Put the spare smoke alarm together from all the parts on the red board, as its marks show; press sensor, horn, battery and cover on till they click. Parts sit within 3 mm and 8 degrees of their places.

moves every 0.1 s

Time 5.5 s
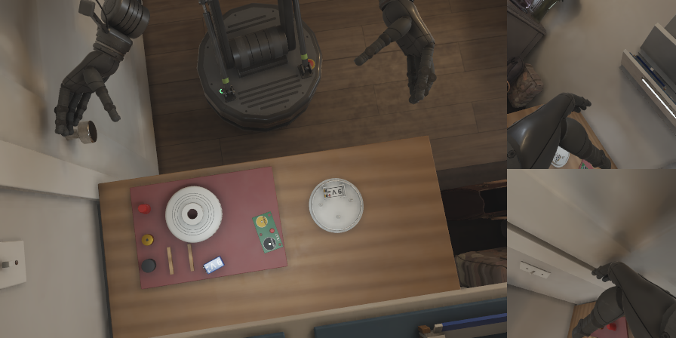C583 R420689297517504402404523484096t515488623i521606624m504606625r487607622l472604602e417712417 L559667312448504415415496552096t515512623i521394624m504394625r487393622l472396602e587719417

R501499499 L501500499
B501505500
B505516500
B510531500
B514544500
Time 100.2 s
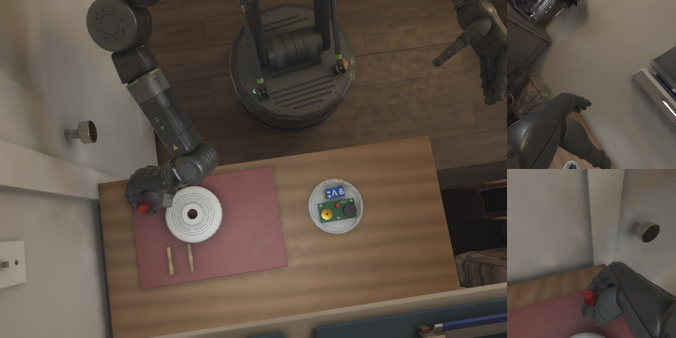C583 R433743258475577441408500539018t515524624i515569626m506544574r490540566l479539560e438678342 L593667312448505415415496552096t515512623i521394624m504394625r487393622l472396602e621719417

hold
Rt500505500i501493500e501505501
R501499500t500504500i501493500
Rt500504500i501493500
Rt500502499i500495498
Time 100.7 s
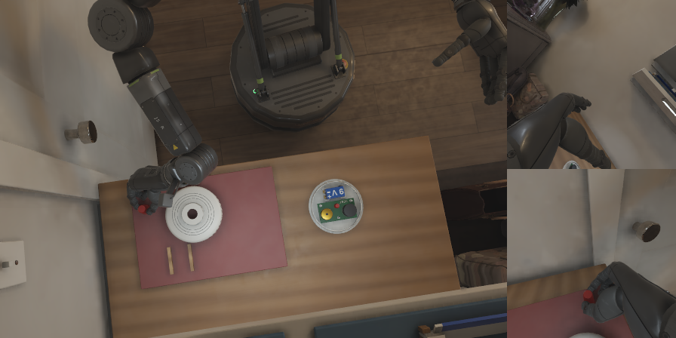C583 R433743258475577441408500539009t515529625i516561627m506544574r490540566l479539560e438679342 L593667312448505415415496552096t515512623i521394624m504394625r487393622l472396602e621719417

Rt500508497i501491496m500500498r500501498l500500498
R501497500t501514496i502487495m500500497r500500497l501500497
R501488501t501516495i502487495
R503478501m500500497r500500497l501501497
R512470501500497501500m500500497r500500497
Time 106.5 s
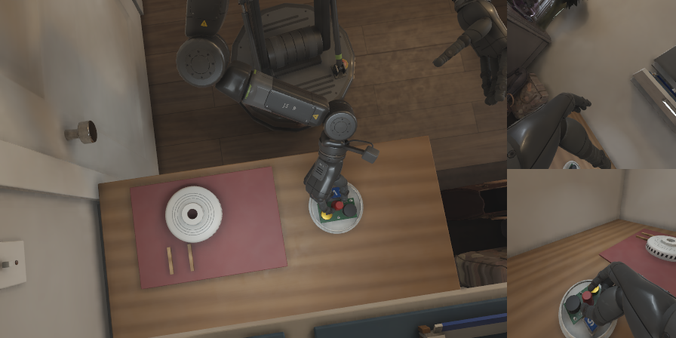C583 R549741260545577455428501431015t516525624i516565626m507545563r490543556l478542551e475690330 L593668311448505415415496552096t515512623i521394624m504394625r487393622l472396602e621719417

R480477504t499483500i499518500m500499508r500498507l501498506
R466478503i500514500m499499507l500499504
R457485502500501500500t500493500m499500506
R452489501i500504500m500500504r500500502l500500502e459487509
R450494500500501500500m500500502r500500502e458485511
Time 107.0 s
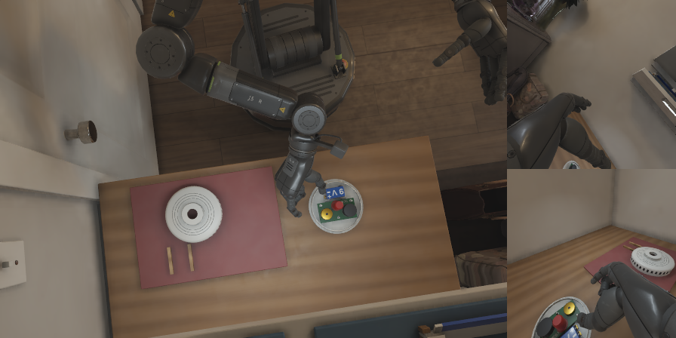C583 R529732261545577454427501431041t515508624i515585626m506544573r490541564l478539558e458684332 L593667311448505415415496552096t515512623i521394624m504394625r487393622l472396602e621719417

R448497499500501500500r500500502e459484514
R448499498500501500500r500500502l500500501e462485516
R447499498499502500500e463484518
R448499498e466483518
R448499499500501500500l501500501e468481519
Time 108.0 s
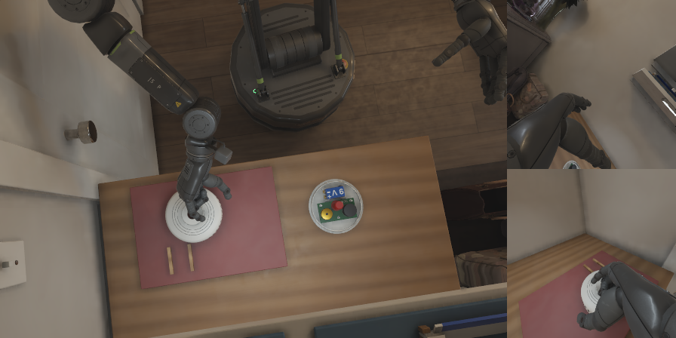C583 R474732258543576451424500435041t515508624i515585626m506543574r490541566l479539560e425666350 L593667312448505415415496552096t515512623i521394624m504394625r487393622l472396602e621719417

R454502497500502500500
R464503497
R476504497
R489503499
hold
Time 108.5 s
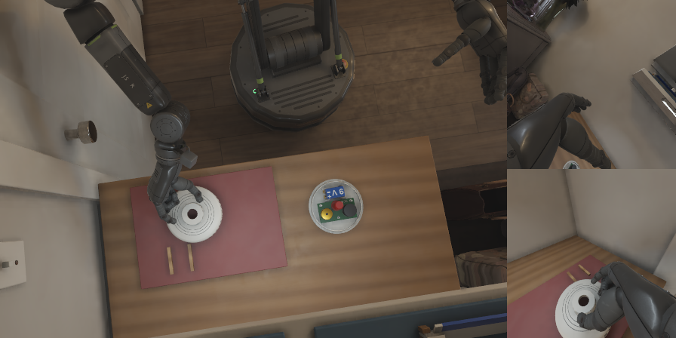C583 R460734257542576450423501436041t515508624i515585626m506543574r490541566l479539560e420662354 L593667312448505415415496552096t515512623i521394624m504394625r487393622l472396602e621719417

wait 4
R502498500
hold
hold
R501499500
hold
R501500500
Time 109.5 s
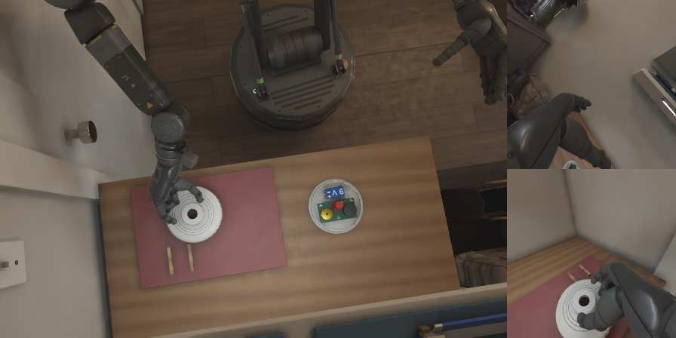C583 R460734257542576450423501436041t515508624i515585626m506543574r490541566l479539560e420662354 L593667312448505415415496552096t515512623i521394624m504394625r487393622l472396602e621719417

R503503499
R504506498
R505507497500500501500
R504508497
R504508497
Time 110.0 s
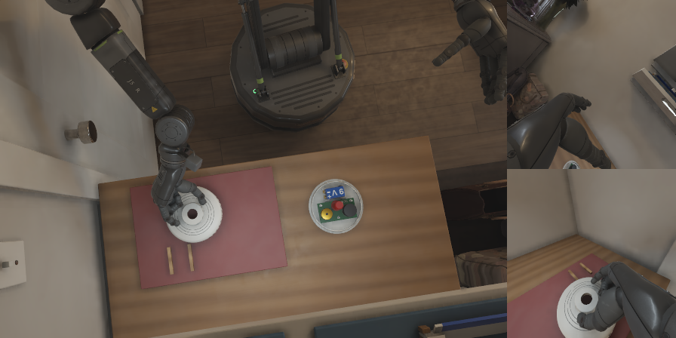C583 R462737256541576450423500436041t515508624i515585626m506543574r490541566l479539560e422664353 L593667312448505415415496552096t515512623i521394624m504394625r487393622l472396602e621719417

R504507497499501500500
R502504498
hold
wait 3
Rt500503500i500499500
R501500500t500505500i500497500
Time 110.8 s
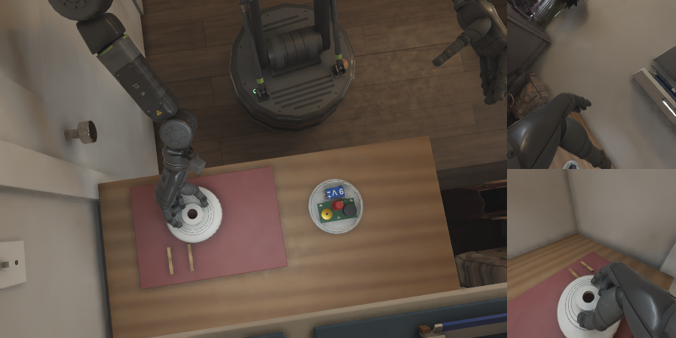C583 R463739255541576449423500437040t515509624i515585626m506543574r490541566l479539560e424667352 L593667312448505415415496552096t515512623i521394624m504394625r487393622l472396602e621719417

hold
Rt500504500i500496500
Rt499504500i500496500
Ri500496500
Rt499504500i500495500
R501497500t499499500i500495500
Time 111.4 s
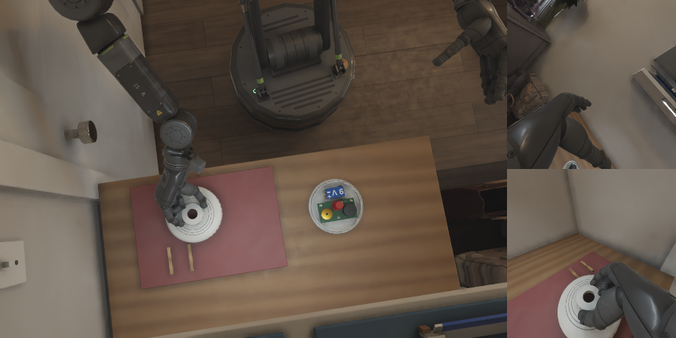C583 R463739255541576449423500437034t515513624i515580626m506543574r490541566l479539560e424667352 L593667312448505415415496552096t515512623i521394624m504394625r487393622l472396602e621719417

R501489500i500495500
R504479500t500501500i500498500
R515470501t501512499i501489498m500500499r500500499l500500499
R527468502500499500500t502524496i503478495m500500497r500500497l500500497e500490495
R539475503t500501500i500498500m500500501r500499500l500499500e506497489
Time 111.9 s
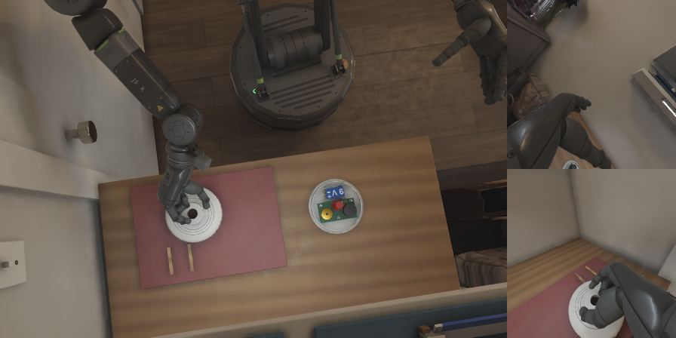C583 R468729255541576450423500436017t516523624i516566624m506543573r490541565l479540558e423663351 L593667312448505415415496552096t515512623i521394624m504394625r487393622l472396602e621719417

R547484502500498500500t500499501i499500501
R552492503t499498502i498503502r500500502l500500502
R553494502500498500500t500503501
R555497503t500506500i500496500
R554499503500498500500t500507500i500496500
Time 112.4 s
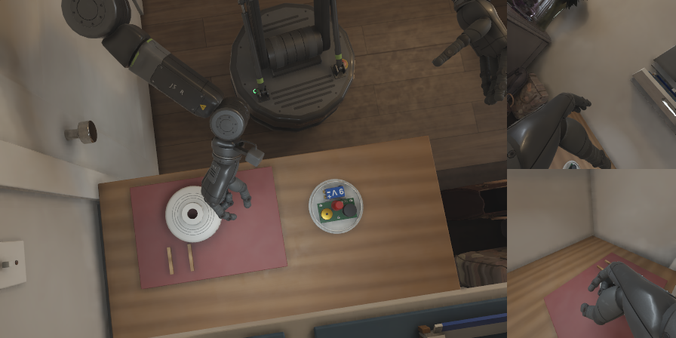C583 R494724256543576451425500434014t515525625i515564625m506543574r490540566l479539560e432670343 L593667312448505415415496552096t515512623i521394624m504394625r487393622l472396602e621719417

R554500503i500496500e531517480
R554499503500498500500t499505500i500496500e534514479
R554499503t500505500i501496500e535514481
R553499503500499500500t500505500i501496500e537515483
R553499504500498500500t500505500i500496500e540514484
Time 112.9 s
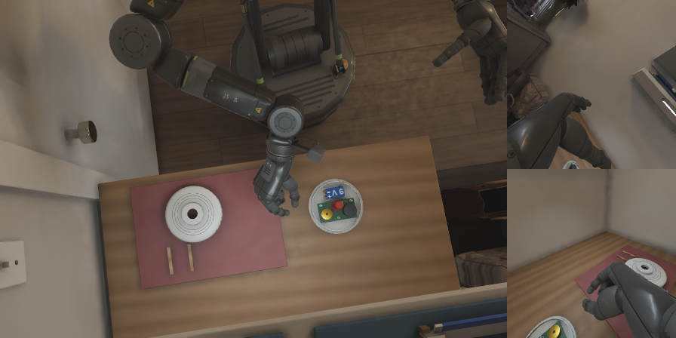C583 R522725258544576452427500432002t515534625i516558625m506543574r490540566l479539560e450678332 L593668311448505415415496552096t515512623i521394624m504394625r487393622l472396602e621719417

R552500504t500505500i500496500e540512486
R550500504499498500500t500505500i500495500e541510488
R546501503t500505500i501495500e539509491
R537503502500499500500t500505500i501495500e532507494
R526504502t501513495i502488495m500500498r500500498l500500499e524505496
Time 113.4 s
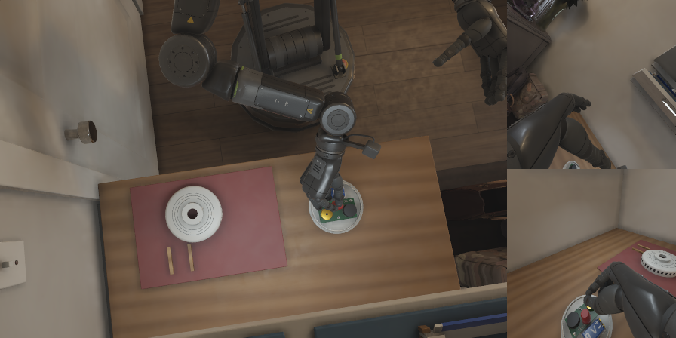C583 R547726259545576453428500430000t515540625i517553626m506543574r490540566l479539560e470684327 L593668311448505415415496552096t515512623i521394624m504394625r487393622l472396602e621719417

R513502502t502524490i504477489m500500497r500500497l501500497
Rt502521491i504480491m500500497
Rt501507498i501496499m500500497r500500497l501500497
Rt501508497i501494498m500500497r500500497l501500497
R500499501t501505498i501497499m500500497
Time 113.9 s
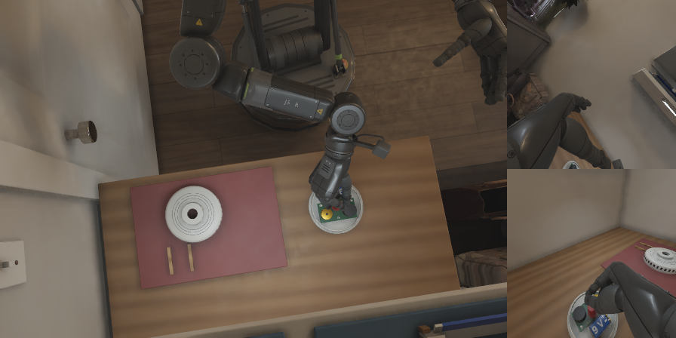C583 R550727260545576454428500430000t514541624i517552626m506544570r490540562l479539556e474684326 L593667311448505415415496552096t515512623i521394624m504394625r487393622l472396602e621719417

Rm500500497r500500497l500501498
R500499501r499501498
Rt501504498
R499499501r500501500l500500501
Rm500500501r500501501l500500501
Ri501496499
R500499501
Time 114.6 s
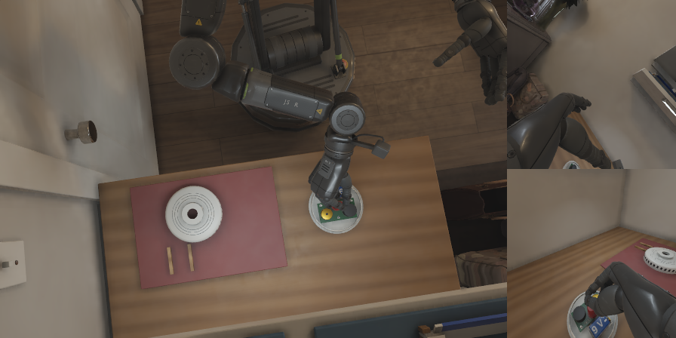C583 R550727260545576454429500430000t515541624i517552626m506544568r490541560l479540555e473684327 L593667311448505415415496552096t515512623i521394624m504394625r487393622l472396602e621719417

R495497501t500501500i500500499
R487494501t500486502i498514502m500500503r500500502l500500502
R475493501t500471501i498531501m500500505l500499504
R463494501500501500500t500468500i498535500m500500506
R454496501t500478499r500500502l501499503e460490509
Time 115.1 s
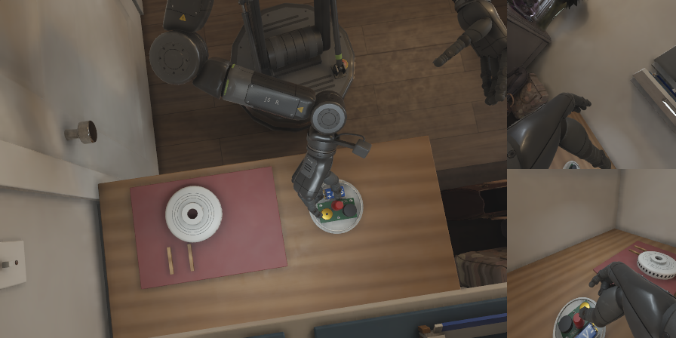C583 R541725260545576453428500431028t515517625i516576628m506543573r490541562l478539558e465683328 L593668311448505415415496552096t515512623i521394624m504394625r487393622l472396602e621719417

R450497502500501500500r500500502e458487511
R448498502500501500500i500503499r500500502e458486514
R449498501500502500500e460486517
R448499501i500499500r500499501e461485519
R448499501500501500500r500499501e463484520
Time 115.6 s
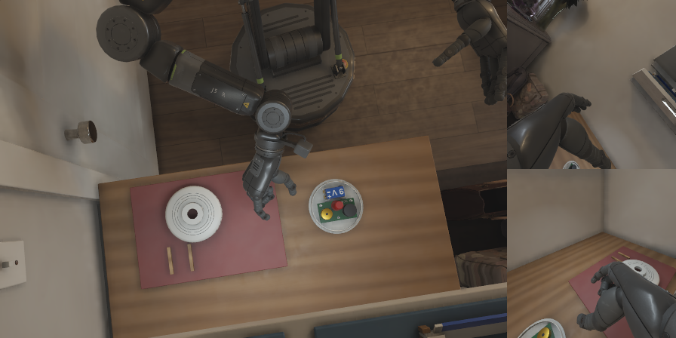C583 R511724260544576452426500432043t515507624i515586626m506543575r490541565l479539560e443676336 L593667311448505415415496552096t515512623i521394624m504394625r487393622l472396602e621719417

R448499501500501500500t501501500e465482521
R448498501500502500500e468480521
R449499501t500501500r500500501e470479522
R450499501500501500500e474480521
R449500501500502500500e477480521
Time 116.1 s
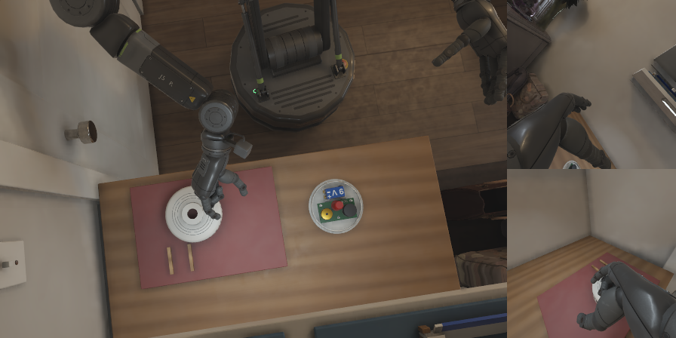C583 R483724260543576451425500434042t515508624i515586626m506543575r490540566l479539560e426666347 L593667312448505415415496552096t515512623i521394624m504394625r487393622l472396602e621719417

R450501500
R452506499
R456511497500501501500
R466515495
R481518494500501500500
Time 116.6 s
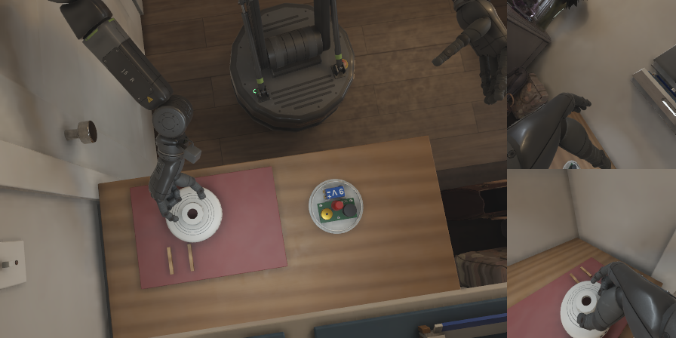C583 R462729259542576450424500436042t515508624i515586626m506543575r490540566l479539560e419659355 L593667312448505415415496552096t515512623i521394624m504394625r487393622l472396602e621719417

R494515495
hold
hold
R501498500
hold
R502501499
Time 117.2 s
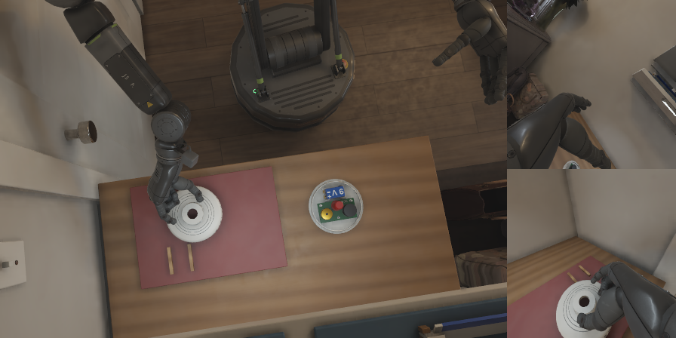C583 R460733257542576450423500436042t515508624i515586626m506543575r490540566l479539560e420661354 L593667312448505415415496552096t515512623i521394624m504394625r487393622l472396602e621719417

R503505498
R504508497
R505509497500501500500
R504509497
R504509497
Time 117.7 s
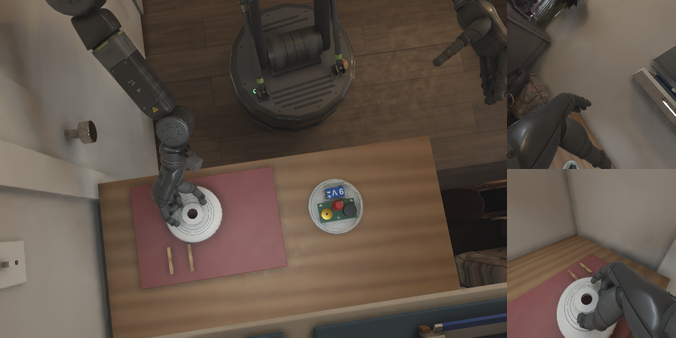C583 R462737256541576450423500437042t515508624i515586626m506543575r490540566l479539560e422665352 L593667312448505415415496552096t515512623i521394624m504394625r487393622l472396602e621719417

R503506498
R502503499
hold
R501499501
hold
Rt500504500i500497500
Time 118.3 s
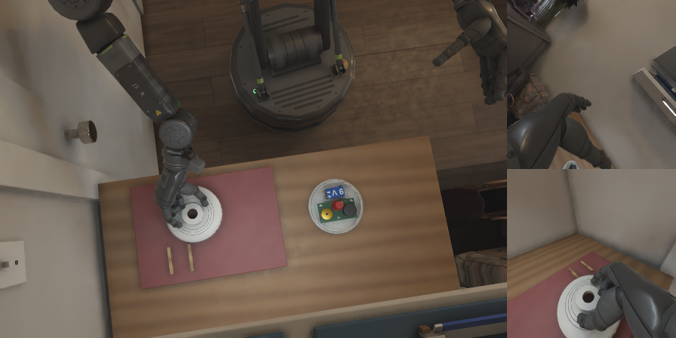C583 R462739255541576450423500437040t515509624i515584626m506543575r490540566l479539560e424666352 L593667312448505415415496552096t515512623i521394624m504394625r487393622l472396602e621719417

R501499500
Rt500504500i500497500
Rt500504500i500496500
Ri500496500
Rt500503500i500496500
Rt500498500i500495500
Rt500498500i500495500
Ri500494500
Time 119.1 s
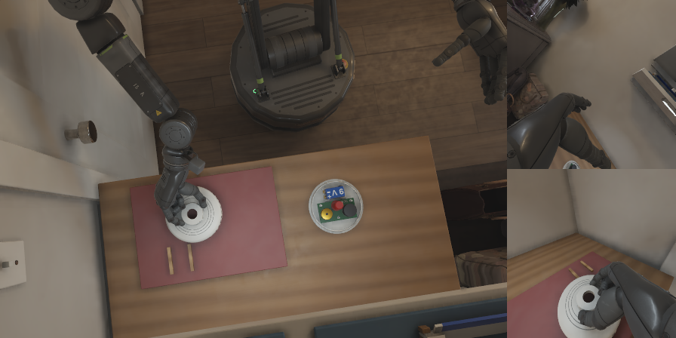C583 R462739255541576450423500437033t515512624i515577626m506543575r490540566l479539560e424667352 L593667312448505415415496552096t515512623i521394624m504394625r487393622l472396602e621719417

Rt500507500i500494499m500500499r500500499
Rt501519498i501484497m500500497r500500497l500500498
Rt502529495i503475493l500500497
Rt502530494i503473492m500500497r500500497
Rt502531493i504470491m500500497r500500497l501501497
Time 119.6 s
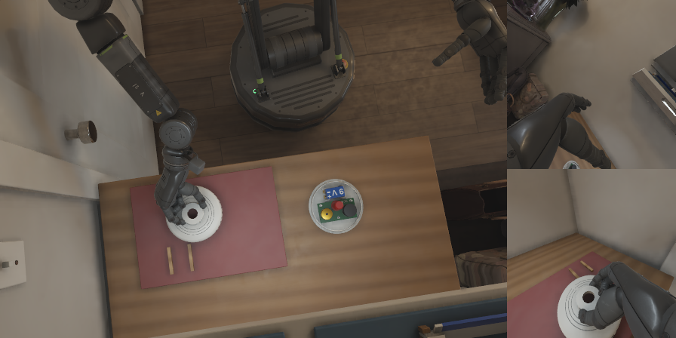C583 R463739255541576450423500437030t515514625i515574626m506544572r490540564l479539557e424667352 L593667312448505415415496552096t515512623i521394624m504394625r487393622l472396602e621719417

Rm500500497r500500497
Ri504471491m500500497r500500497l501501498
Rm500500497r500500497l500500498
hold
Rm500500497r500501497l500500498
hold
Rm500500497l500501498
hold
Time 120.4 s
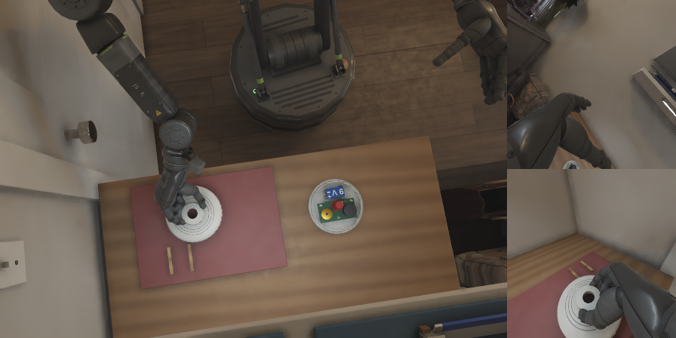C583 R462739255541576450423500437029t515515625i515574625m506544564r491541557l479541552e424667352 L593667312448505415415496552096t515512623i521394624m504394625r487393622l472396602e621719417

Rm500501498r499501499
hold
R501496501
R501491501
R502484500
R509478501e496489500
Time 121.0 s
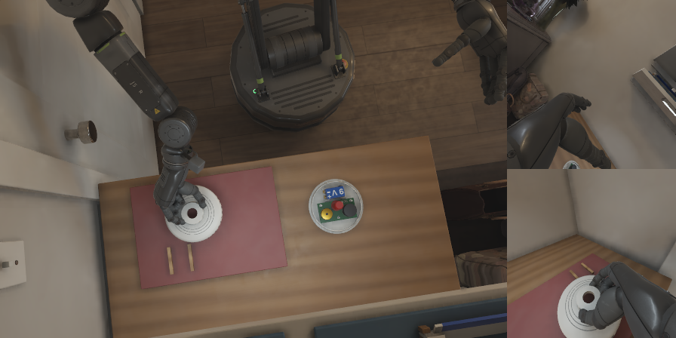C583 R463735255541576450423500437030t515515625i515574625m506545563r490542556l478541551e423665352 L593667312448505415415496552096t515512623i521394624m504394625r487393622l472396602e621719417

R520471501e499489496
R533472502500499501500
R543478502500498501500
R550487503500498500500
R553493503
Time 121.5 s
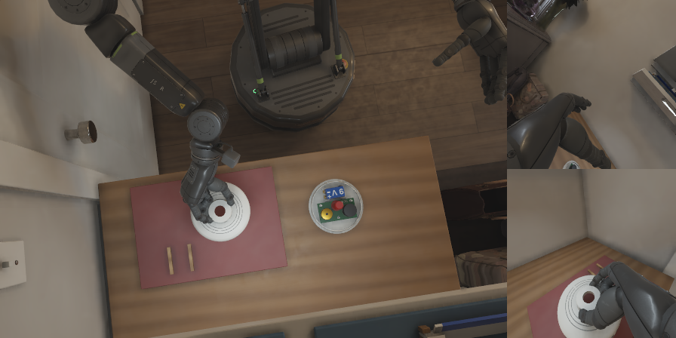C583 R483725256542576451424500435030t515515625i515574625m506545563r490542556l478541551e426665348 L593667312448505415415496552096t515512623i521394624m504394625r487393622l472396602e621719417

R554497503500498500500e523517480
R554498503e526516479
R554498503499498500500e529516479
R554499503
R554500504500498500500
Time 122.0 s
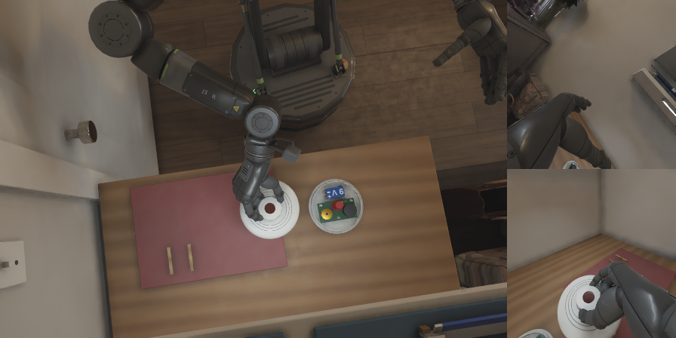C583 R511725258543576451426499433030t515515625i515574625m506545563r490542556l478541551e440674337 L593667311448505415415496552096t515512623i521394624m504394625r487393622l472396602e621719417

R555499504
R554498503500498500500e539514483
R553499503e540511484
R551500504500498500500e540510486
R549501504e540509489
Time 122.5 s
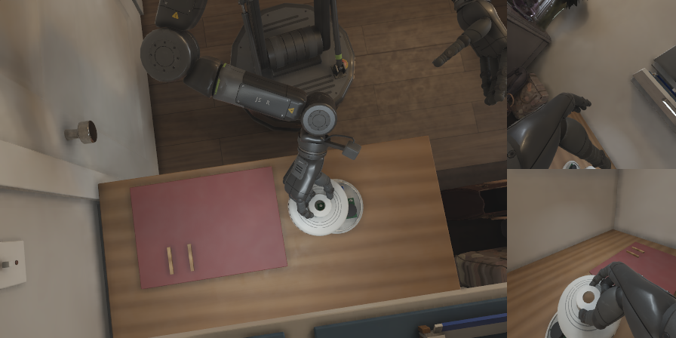C583 R538725259545576453428500431030t515515625i515574625m506545563r490542556l478541551e461681329 L593668311448505415415496552096t515512623i521394624m504394625r487393622l472396602e621719417

R542502503e536508492
R532503503499499500500e528506495
R520504503
hold
hold
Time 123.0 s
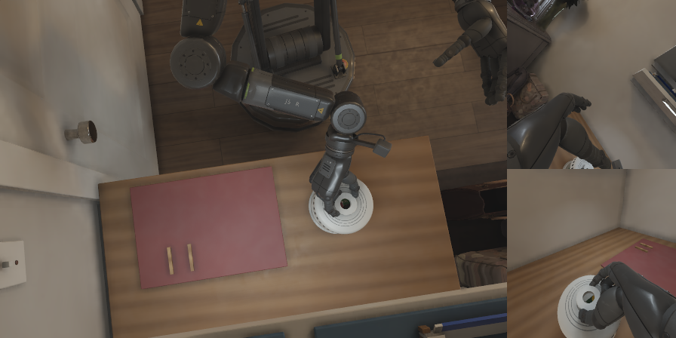C583 R551727260545576453429499430030t515515625i515574625m506545563r490542556l478541551e474684326 L593668311448505415415496552096t515512623i521394624m504394625r487393622l472396602e621719417

hold
R500499501t501531492r500501499l500501500
R500500500
R500505500501500499500
R499510500
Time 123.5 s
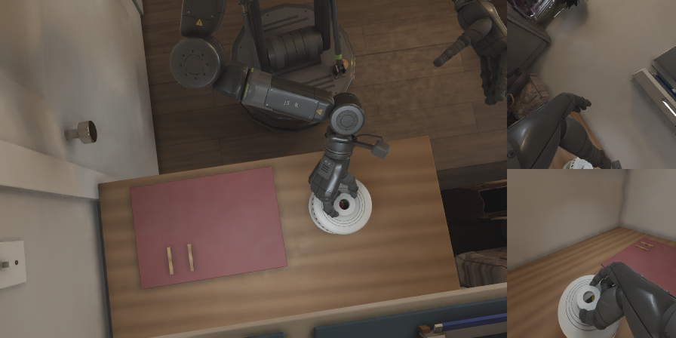C583 R550729260546576454429500430029t514515624i515574625m506545563r490543556l478542551e473685327 L593667311448505415415496552096t515512623i521394624m504394625r487393622l472396602e621719417

R499513500501500499500
R499514500
R499515501
R500515502
R500514501
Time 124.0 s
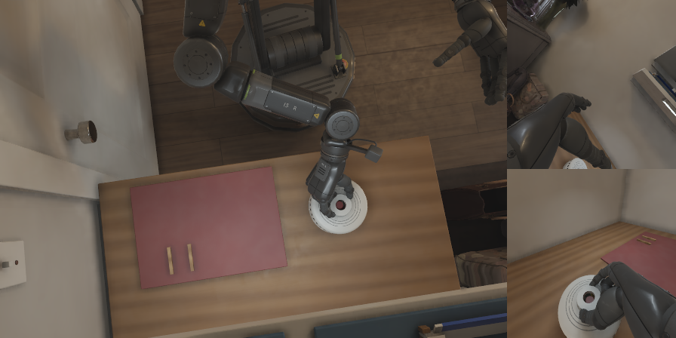C583 R550737260546576454429501430029t514515624i515574625m506545563r490543556l478542551e474688329 L593668311448505415415496552096t515512623i521394624m504394625r487393622l472396602e621719417

R500513501e503502501
R500508501
hold
hold
R499505502t504535490i505466488
R499511503t504540488i505462486
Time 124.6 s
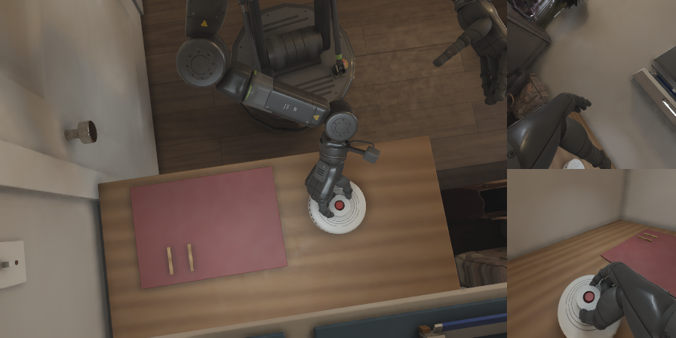C583 R550740260546576454429501430029t515515624i517574626m506545563r490543556l478542551e475689329 L593667311448505415415496552096t515512623i521394624m504394625r487393622l472396602e621719417

R498516503t503540487i504461484
R498520503t500540487
R499520503t501541487i501461484
R499520503
hold
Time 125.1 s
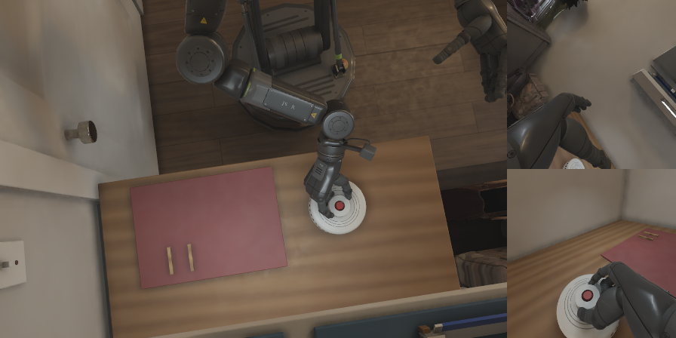C583 R550741260548574453429500429029t519516624i519574626m506545563r490543556l478542551e475690330 L593667313448504415415496552096t515512623i521394624m504394625r487393622l472396602e621719417

hold
R500512501t500531492i501469490
R500505500t500511498i500489498
R501501500t500499500i500501500
R501498499t500499500i500501500
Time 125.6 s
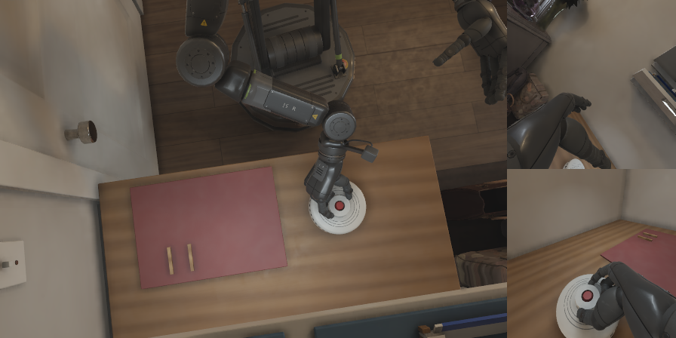C583 R550741260546576454429501430032t519514624i519576626m506545563r490543556l478542551e475690330 L593667312448505415415496552096t515512623i521394624m504394625r487393622l472396602e621719417

Rt500499500i500502500
R501498500t500499500i500502500
Rt500495500i500506500m500500502r500499501l500499501
R500496501t498490500i498512500m500499506r500497503l500500503
R498489503t498493500i497509500r500498506l500499504e495494497
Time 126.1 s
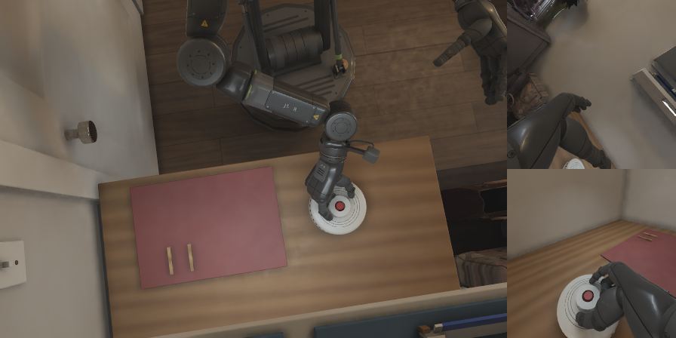C583 R550740260546576454429501430043t518506624i518585626m506544566r490541558l478541553e475690330 L593667311448505415415496552096t515512623i521394624m504394625r487393622l472396602e621719417

R495480506t498497500i497505500m500500506r500499504l501497504e490491496
R492470513t498501500m500500506r500500503l501498505e484490497
R490465519i499500500r500500502e480490499
R489462525m500500503r500500502e479489499
R489465528r500500502l500500502
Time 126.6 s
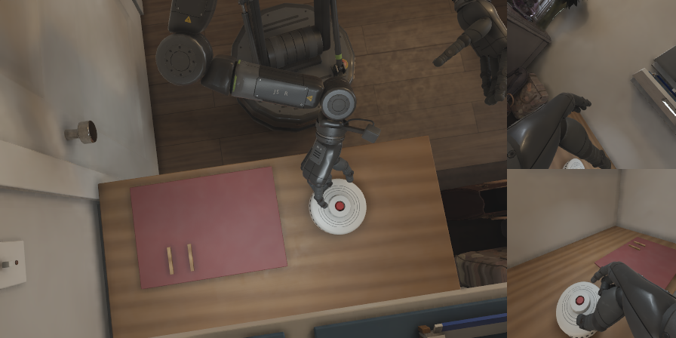C583 R546726267546576454429501430045t515506624i516588626m506544573r490540563l478539558e467684328 L593667311448505415415496552096t515512623i521394624m504394625r487393622l472396602e621719417

R490472526m500500501r500500502
R493479521r500500502
R496489512r500500502
hold
hold
